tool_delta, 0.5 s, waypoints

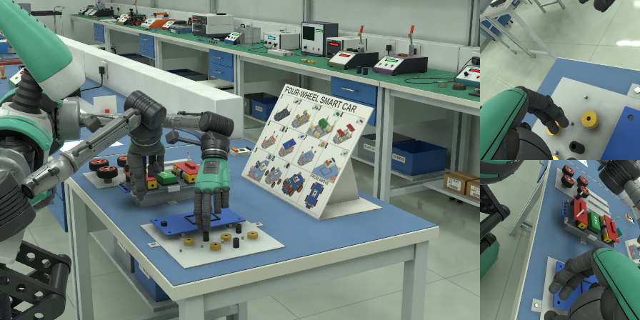R -216 445 1356, 0 100 0, -18 0 98, 19, tips 15 29 124, 24 63 125, 7 64 126, -10 40 66, -21 39 60. L -81 534 1415, 0 100 0, 9 0 100, 37, tips 15 -21 124, 24 -73 125, 6 -73 125, -10 -40 66, -21 -39 60. Base. Camera 583, 0 27 96, 100 1 0

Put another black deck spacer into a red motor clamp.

R500500500500500500501t500500500i500500500m500500500r500500500l500500500 L500500524500500500485t500492500i500510500m500509500r500500499l500500500 B500500500
